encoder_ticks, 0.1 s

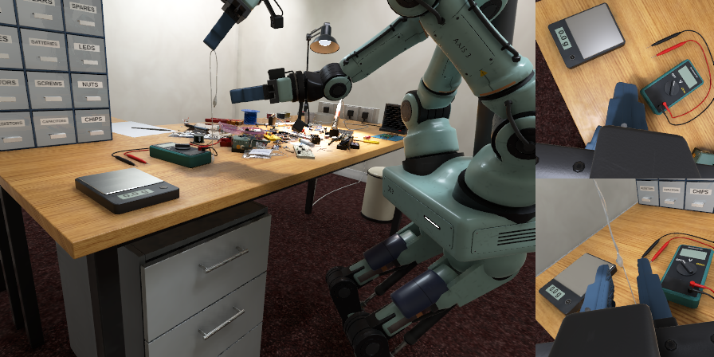R joints 90 -62 97 126 16 -33 30, 451 -44 933, 98 -7 -21, -7 -100 0, 26. L joints -37 39 11 50 -57 75 53, 508 -38 1042, 58 11 -81, 18 -98 0, 0. Torso joints 208. Camera 443 717 985, -10 -95 -31, -99 8 7
3069,1346,3148,3482,2229,1672,2386,26,1631,2493,2172,2613,1398,2906,2652,0,208

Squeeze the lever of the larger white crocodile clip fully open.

3069,1346,3148,3482,2229,1672,2386,26,1631,2494,2172,2613,1398,2907,2652,0,208
